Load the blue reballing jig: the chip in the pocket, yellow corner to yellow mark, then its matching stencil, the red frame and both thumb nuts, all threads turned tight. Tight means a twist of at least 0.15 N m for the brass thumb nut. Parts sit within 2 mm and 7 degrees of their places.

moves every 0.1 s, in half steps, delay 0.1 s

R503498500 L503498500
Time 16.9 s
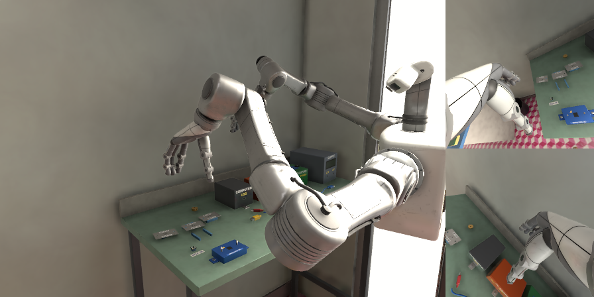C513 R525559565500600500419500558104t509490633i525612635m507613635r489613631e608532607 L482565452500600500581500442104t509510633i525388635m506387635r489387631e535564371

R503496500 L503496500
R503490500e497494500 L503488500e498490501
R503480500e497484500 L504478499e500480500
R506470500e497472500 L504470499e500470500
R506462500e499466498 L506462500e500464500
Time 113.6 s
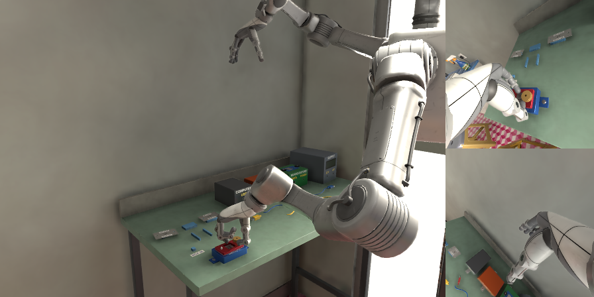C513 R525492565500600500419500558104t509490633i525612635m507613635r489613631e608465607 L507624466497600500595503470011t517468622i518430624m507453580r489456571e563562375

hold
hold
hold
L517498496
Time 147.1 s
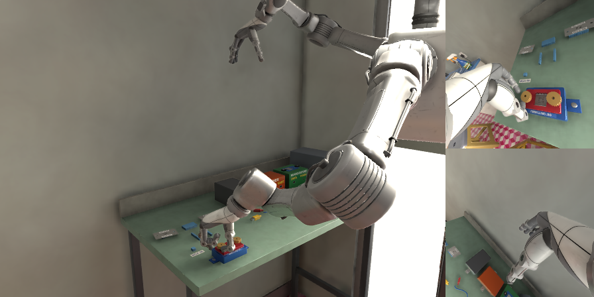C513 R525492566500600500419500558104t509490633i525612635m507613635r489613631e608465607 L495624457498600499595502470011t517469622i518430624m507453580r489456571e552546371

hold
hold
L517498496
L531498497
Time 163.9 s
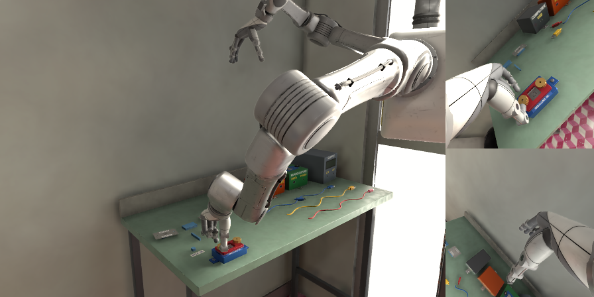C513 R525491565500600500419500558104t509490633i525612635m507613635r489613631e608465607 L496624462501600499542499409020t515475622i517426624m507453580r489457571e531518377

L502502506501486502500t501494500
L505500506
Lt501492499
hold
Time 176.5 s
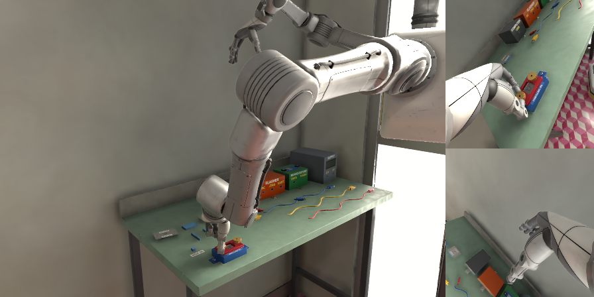C513 R524492566500600500419500558104t509490633i525612635m507613635r489613631e608465607 L498625460499600500509500400006t517465621i518433623m507452568r489454560e525510383

Lt503473489
L506496500500504500500t502473488
L506496500500514500500t502473488
L506496500500528500500t502473488
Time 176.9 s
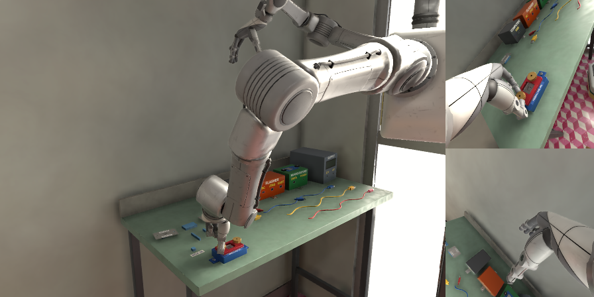C513 R525492565500600500419500558104t509490633i525612635m507613635r489613631e608464607 L498625460499600500507500400006t517465622i518433623m507452568r489454560e524510383

L506496500500536500500t502473488
L504496502499538498500t502473488
L504496502499526498500t502473488i506528483
Lt502473488
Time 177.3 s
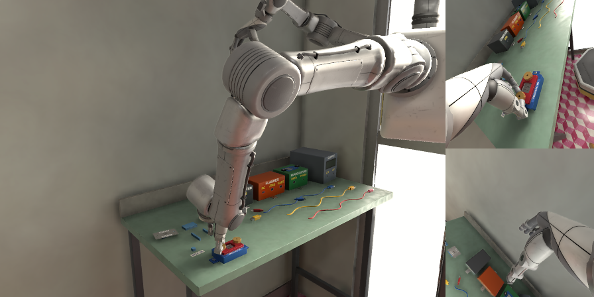C513 R524492565500600500419500558104t509490633i525612635m507613635r489613631e608465607 L498624461499600500484500401007t517465622i518432623m507452568r489454560e519506390

L504496499t502473488i506527483
Lt502473488i506528483
Lt502473488
L503496500498504501500t502474488
L503496500498516501500t502474488
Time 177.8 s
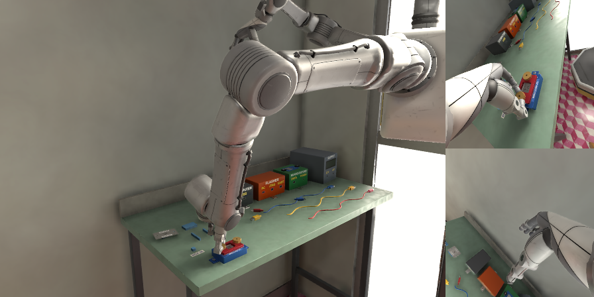C513 R525492565500600500419500558104t509490633i525612635m507613635r489613631e608464607 L498624461500600500483500401006t517465622i518432623m507452568r489454560e518505392

L504496499500530500500t502474488
L503496500500538500500t502474489
L504496499500536500500t502474489
L504496499497526500500t502474489i506528483
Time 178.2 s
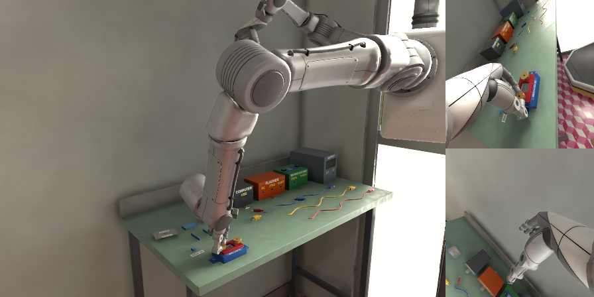C513 R525492565500600500419500558104t509490633i525612635m507613635r489613631e608464607 L498624461499600500467500405007t517465621i518432624m507452568r489454560e516504396

Lt502474489
L503496497500504500500t502474489
Lt501474488
Lt501474488
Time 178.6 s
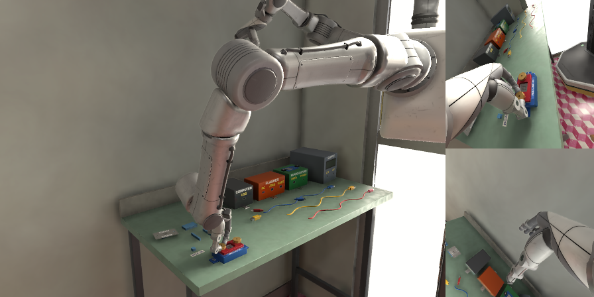C513 R525492566500600500419500558104t509490633i525612635m507613635r489613631e608464607 L498624461499600500458500409007t517464622i518432624m507452568r489454560e514503399

Lt501474488i506528482
Lt501474489
Lt501474489
Lt501474489
Lt501474489
Lt501474489
Lt501475489i506529482
L504496499498506501500t501475489
L504496499498518501500t501475489
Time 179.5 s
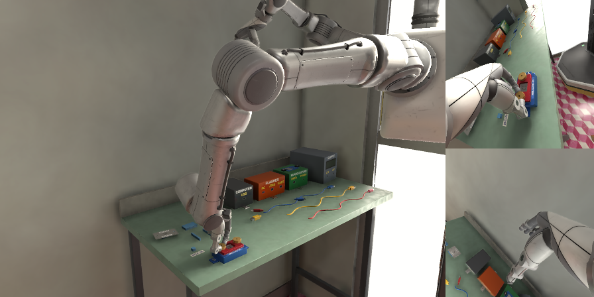C513 R525492565500600500419500558104t509490633i525612635m507613635r489613631e608464607 L498624460499600500458500409006t517464622i518431624m507452568r489454560e514504399

L504498499500532500500t501475489
L503498500500538500500t501474489
L504496499500536500500t501474489
L504496499500524500500t501475489
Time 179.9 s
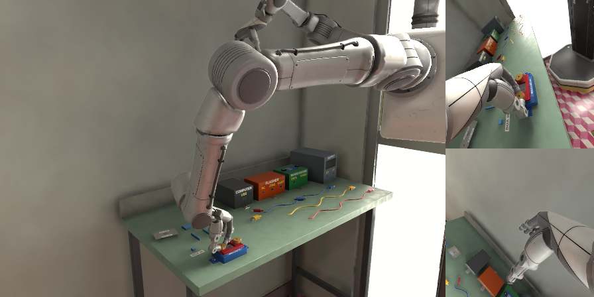C513 R524492565500600500419500558104t509490633i525612635m507613635r489613631e608464607 L498624461499600500441500419007t517464622i518431624m507452568r489454560e512504403

Lt501474489e495508512
Lt501475489
Lt501475489
L497496503498500501500t501475489
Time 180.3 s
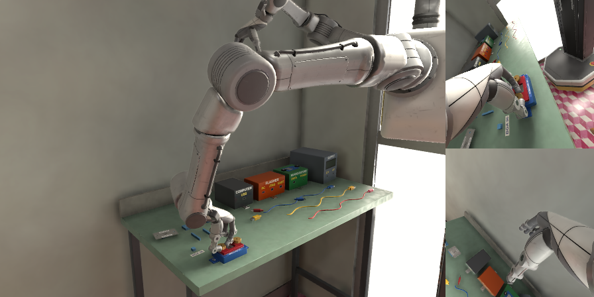C513 R525491565500600500419500558104t509490633i525612635m507613635r489613631e608464607 L499624460500600501435500424005t517464622i519434623m507452568r489454560e511504405

Lt501475489
Lt501475489
Lt501475489
Lt501475489
Lt501475489
Lt501475489
L503498500500500500500t501475489
Lt501475489
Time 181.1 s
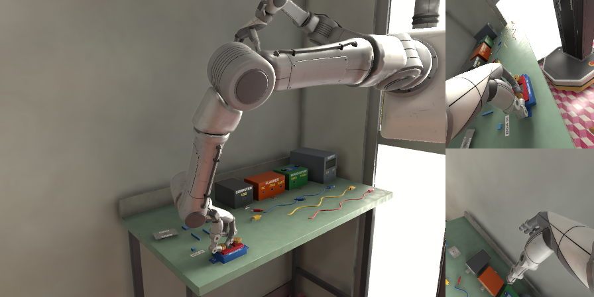C513 R525492565500600500419500558104t509490633i525612635m507613635r489613631e608465607 L499625460500600500435500424005t517464622i519434623m507452568r489454560e511504405

Lt501475489
Lt501475489i504524485
Lt501476489i504523486
Lt500488496i501512494
Lt500501500i500501500
Li501500500
Li501500500
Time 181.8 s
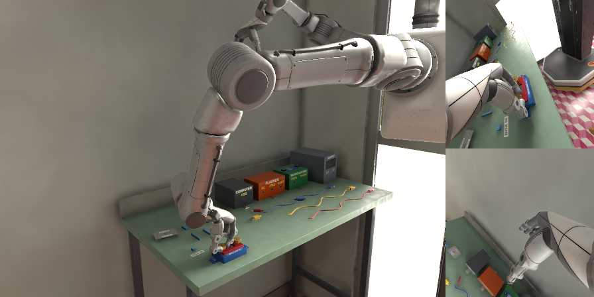C513 R525492565500600500419500558104t509490633i525612635m507613635r489613631e608465607 L499625460500600500434500425006t517465622i519434622m507452568r489454560e511504405

Lt500500499i500500499
Lt500501499i500500499
Lt499506500i499496500m500500501r500501501
Lt499508501i499493501m500501506r500502505
Li498492501r500503507
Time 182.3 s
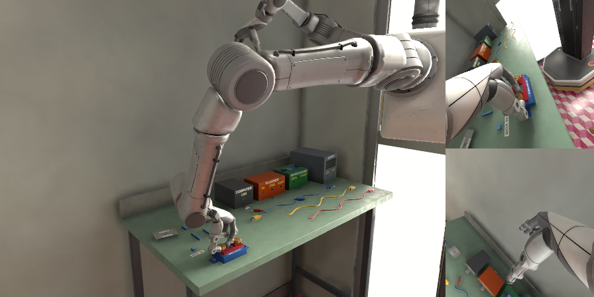C513 R525492565500600500419500558104t509490633i525612635m507613635r489613631e608465607 L499625460500600500434500425011t517469621i519431622m507452568r489454561e511504405

Lt499503501i498495501m500500506r500502507
Li499499500m500500506r500501506
Li500501500m500500506r500500504
hold
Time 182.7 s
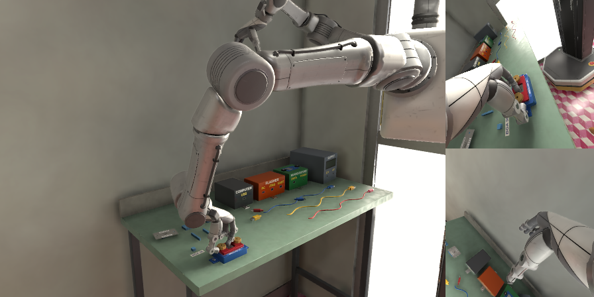C513 R525492565500600500419500558104t509490633i525612635m507613635r489613631e608465607 L499625460500600500435500424018t516473622i517425623m507453577r489457569e511504405

hold
Lr500500501
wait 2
L500496503500488500500t500498500i500501501
L495496504500476500500t500497499i500501500
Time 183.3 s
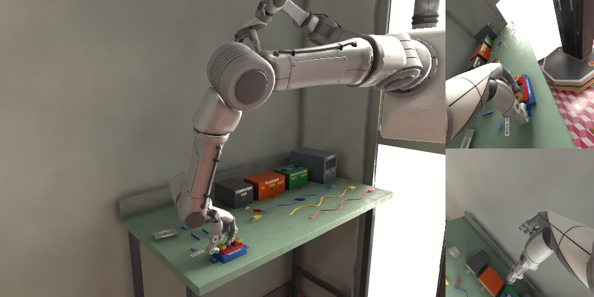C513 R525492565500600500419500558104t509490633i525612635m507613635r489613631e608464607 L499625460500600500435500424018t516473622i517426623m507452580r489457571e511504405

L498496501500472500500t501492498i501506498m500501498r500499498
L503496500501472502500t500499500i500501500m500500501r500499500
L503498500501466502500t500496499i501505499m500500499r500500499
L501498502500458500500t500503501i500499501m500500501r500500501
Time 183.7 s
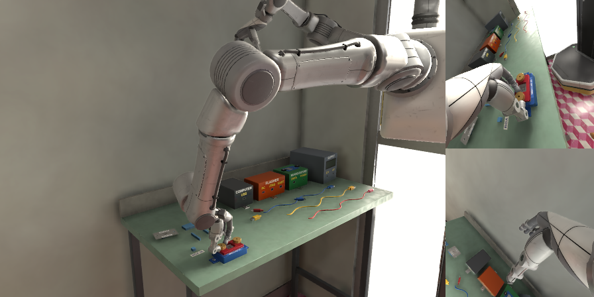C513 R525492565500600500419500558104t509490633i525612635m507613635r489613631e608464607 L498624461500600500452500412012t517469622i518428623m507453579r489456571e513504401

L503498500500452500500
L503496500500448500500i499498501r500500501
L503498500501450502500
L503498500501454502500
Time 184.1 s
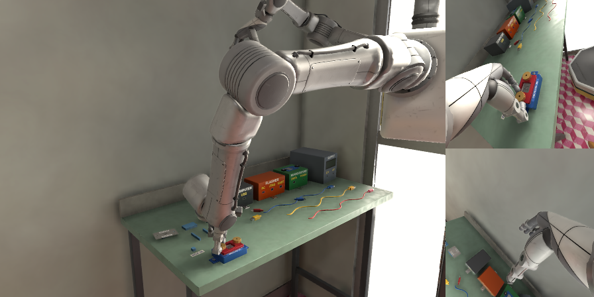C513 R525492565500600500419500558104t509490633i525612635m507613635r489613631e608465607 L498624461501600499485500401014t516470622i518428624m507453580r489456571e517505393

L503498500501462502500
L504496502498468501500
L503498500498472501500
L503498500501474502500
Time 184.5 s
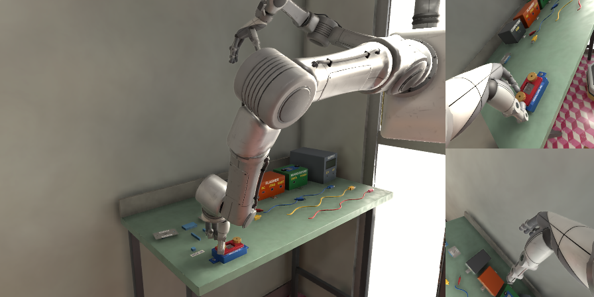C513 R525492565500600500419500558104t509490633i525612635m507613635r489613631e608465607 L498624461501600499511499401014t516471622i517427624m507453580r489456571e524509384

L503498500501484502500
hold
hold
hold
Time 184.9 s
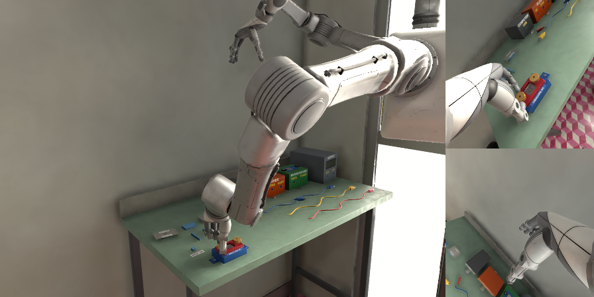C513 R525491565500600500419500558104t509490633i525612635m507613635r489613631e608465607 L498624461500600499521499402014t516471622i517427624m507453580r489456571e528513380

hold
hold
Lt501496500i501504500
Lt501495500i501505500
Lt501495500i501506500
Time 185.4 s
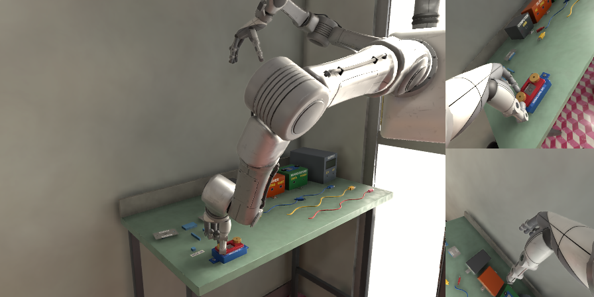C513 R525492565500600500419500558104t509490633i525612635m507613635r489613631e608465607 L498624461500600499520499402013t516470622i518428624m507453580r489456571e528513380

Lt500501500i500503500
L503498500t501489497i502511495m500500499r500500498
Lt502478492i504521489m500500497r500500497
Lt504470487i506527483m500500496r500500497
Lt503471487r500500497
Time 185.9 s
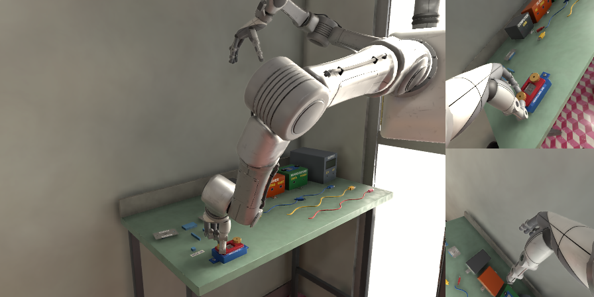C513 R524492565500600500419500558104t509490633i525612635m507613635r489613631e608465607 L497624460500600499521499402007t517466622i520433624m507453578r489456569e528513380

Lt503471487i505528483m500500497r500500497
Lt503471488i506527484m500500497r500500497
L504496502500510500500t503471488m500500497r500500497
L504498502500530500500t503471487m500500497r500499497
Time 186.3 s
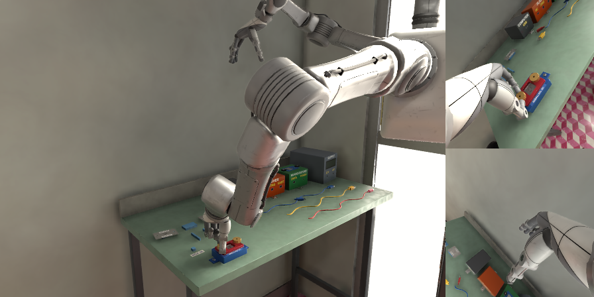C513 R525492565500600500419500558104t509490633i525612635m507613635r489613631e608465607 L498624460500600500520500402007t517466622i518433623m507453574r489456566e528513380

L504498502500546500500t503471487m500500497r500499497
L505496503500552500500t503471487m500500497r500499497
L508496501500552500500t503472488i506527484m500499497
L511496501500552500500t503473488r500499498
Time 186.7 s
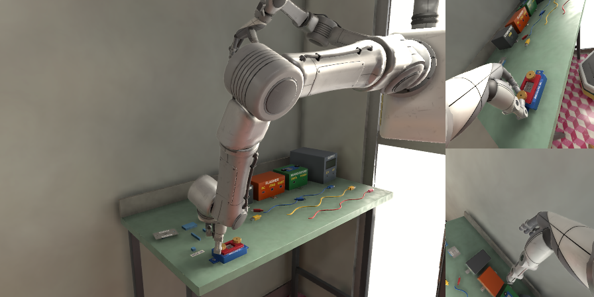C513 R524492566500600500419500558104t509490633i525612635m507613635r489613631e608465607 L496624461499600500490500401005t517464621i518433623m507453570r489455562e520506389

L512496498499554498500t503473488m500499498
L513496497499554498500t502474488m500499499r500499499
L516498497499548498500t502474489i506528483
L520498493499534498500t503475488
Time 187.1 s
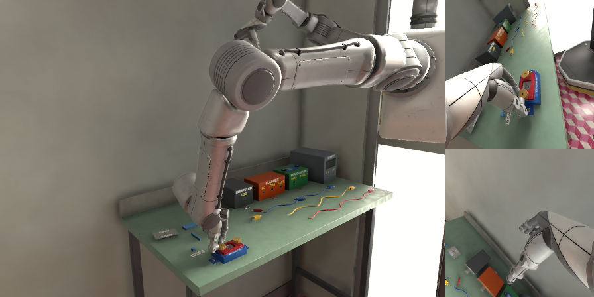C513 R524492566500600500419500558104t509490633i525612635m507613635r489613631e609464607 L495624462499600501456500410002t518461621i518435623m507451568r489454560e514503399

L521496490499524498500t502476489i505525484
L521496488499520498500t502476488
L521496488499520498500t502477488
L521498488499518498500t503474487i506527483e496510511
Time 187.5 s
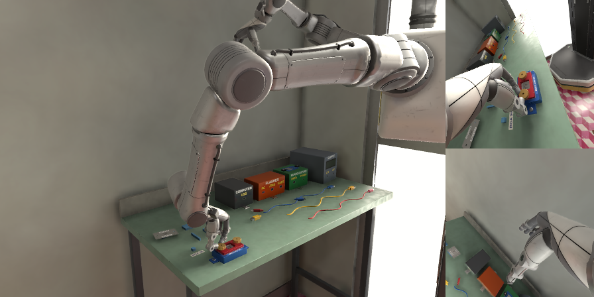C513 R524492566500600500419500558104t509490633i525612635m507613635r489613631e609464607 L495624462499600500442500419001t518460621i519435623m507451568r489454560e511503405

L522496486499516498500t503474488e500512503
Lt503475488e500506503
Lt503474487i506528482
Lt503474487
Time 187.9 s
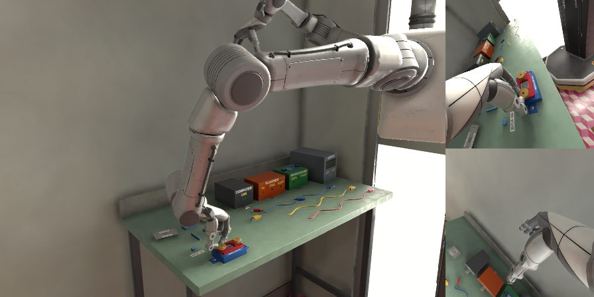C513 R524492566500600500419500558104t509490633i525612635m507613635r489613631e609464607 L495624462500600500436500423000t518459621i518435624m507451568r489454560e511504406

Lt503474487
L524498485t503474487
Lt503474486
L506496498500500500500t503474486
Lt503474486
Lt503475487i506527483
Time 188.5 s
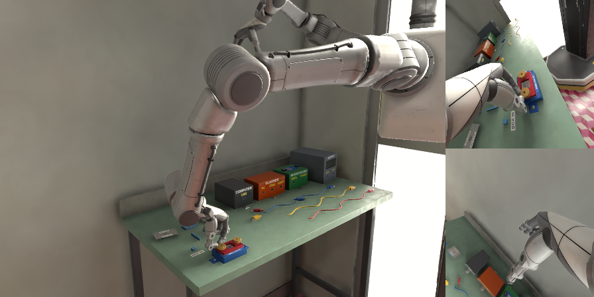C513 R524492566500600500419500558104t509490633i525612635m507613635r489613631e609464607 L494624463500600500437500422000t519454621i520442621m507451568r489454560e510504407

L514492491t502477487
L504496499500500500500t502477487
Lt503476486i506525483
Lt503476486
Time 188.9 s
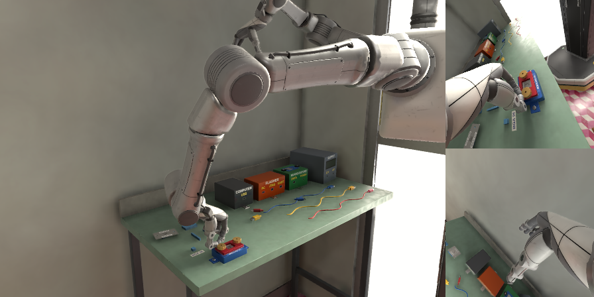C513 R525492565500600500419500558104t509490633i525612635m507613635r489613631e608464607 L494624464500600500437500422000t519454621i520443622m507451568r489454560e510505408

Li506523484
Lt505479487
L503498500i506521484
Lt505480487
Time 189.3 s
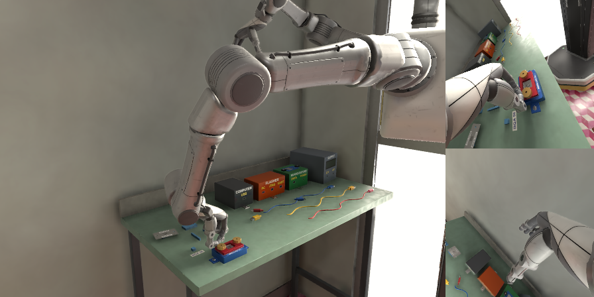C513 R524492565500600500419500558104t509490633i525612635m507613635r489613631e608464607 L494624464500600500437500422000t519452620i520444622m507451568r489454560e510505408

Li506520484
Lt504481487
Li505518485
Lt504482488i505517485
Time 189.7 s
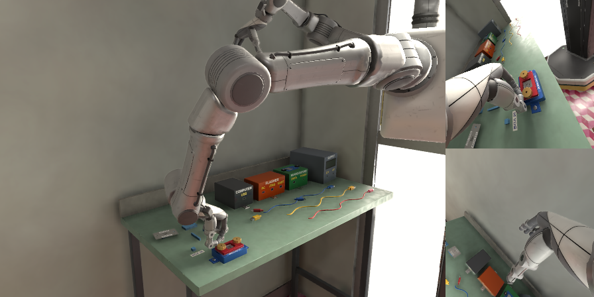C513 R525492565500600500419500558104t509490633i525612635m507613635r489613631e608464607 L494624464500600500437500422000t519454619i520444620m507451568r489454560e510505408

Lt502492494i503507492m500500502r500501502
Lt498511501i500489501m500501505r500503506
Lt495525504i497476505m499500509r500501508
Lt495526505i493474506m500500507r500500508
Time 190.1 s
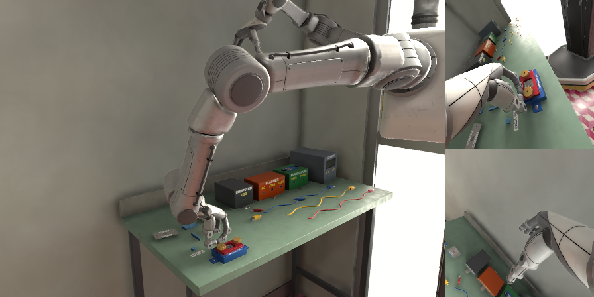C513 R524492566500600500419500558104t509490633i525612635m507613635r489613631e608464607 L493624464500600500437500422000t519458618i524440619m507452571r489456564e510505409

Lt497516502i495484503m500500506r500500506
Lt499504500i498497500m500501505
Lt500499500i499503500m500501503
Lt500497500i500504500
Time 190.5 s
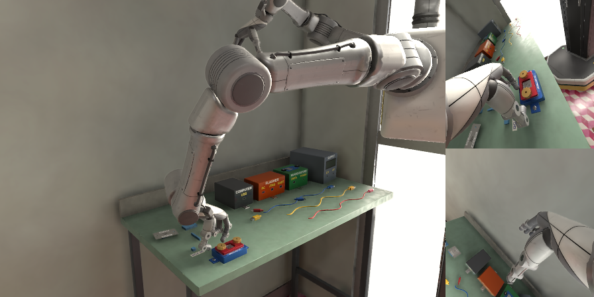C513 R525491565500600500419500558104t509490633i525612635m507613635r489613631e608464607 L494624464500600500437500422026t515478622i518419624m507453580r489456571e510505408

Li500503500
Lt500498500i500502500
Lt500498501i500502500
hold
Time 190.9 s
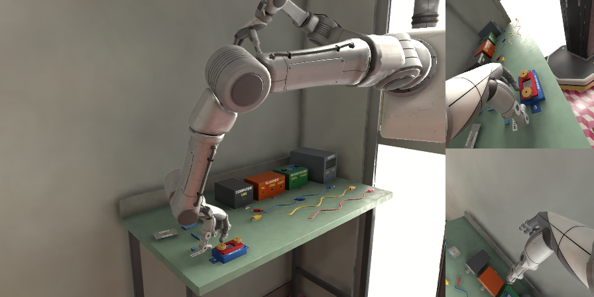C513 R525492565500600500419500558104t509490633i525612635m507613635r489613631e608464607 L494624464500600500437500423022t515476622i517423624m507453580r489456571e510505408

Lt500498500
L504496499t499503500i499496500
L514490491500502500500t499505500i499495500
L517478489500504500500t499505500
L503460500500504500500
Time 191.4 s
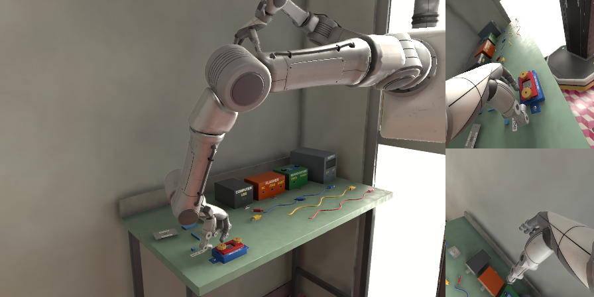C513 R524492565500600500419500558104t509490633i525612635m507613635r489613631e608464607 L495624463500600500436500423024t515477622i517421624m507453580r489456571e510504407

L485442513e499478498
L479420518
L482410513
L488414510
